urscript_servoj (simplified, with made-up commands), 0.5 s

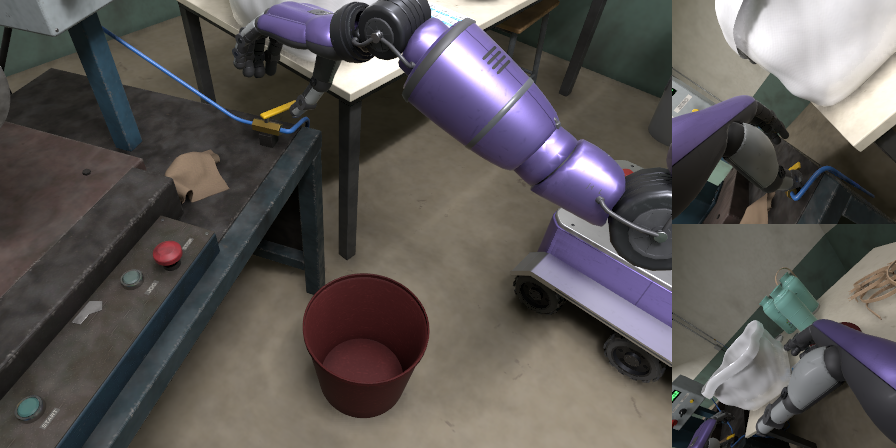R joints 5 18 -30 140 3 -52 101, 618 -15 887, 36 91 -19, 92 -38 -11, 168, tips 26 -18 216, 37 182 218, 7 183 219, -22 184 213, -49 181 180. L joints 9 21 18 108 25 -53 -18, 794 661 659, 41 21 -89, -91 8 -40, 84, tips 25 -25 218, 36 -135 219, 7 -135 219, -22 -136 213, -48 -140 191. Torso joints 331. Camera 65 1195 1208, 50 -47 -73, -69 -73 0
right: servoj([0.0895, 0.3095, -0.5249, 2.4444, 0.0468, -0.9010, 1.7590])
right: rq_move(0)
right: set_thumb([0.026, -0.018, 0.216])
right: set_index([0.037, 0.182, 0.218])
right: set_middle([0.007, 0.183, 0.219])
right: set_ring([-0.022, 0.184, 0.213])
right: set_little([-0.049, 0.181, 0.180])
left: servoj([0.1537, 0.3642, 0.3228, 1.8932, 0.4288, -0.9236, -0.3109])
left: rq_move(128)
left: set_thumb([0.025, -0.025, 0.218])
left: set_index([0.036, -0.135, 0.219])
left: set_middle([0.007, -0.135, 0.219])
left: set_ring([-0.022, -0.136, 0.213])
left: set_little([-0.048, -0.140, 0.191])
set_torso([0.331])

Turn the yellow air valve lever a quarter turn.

right: servoj([0.0898, 0.3109, -0.5246, 2.4435, 0.0493, -0.8985, 1.7590])
left: servoj([0.2399, 0.2838, 0.3276, 1.8334, 0.2938, -0.9108, -0.2277])
left: rq_move(155)
left: set_thumb([0.030, -0.037, 0.217])
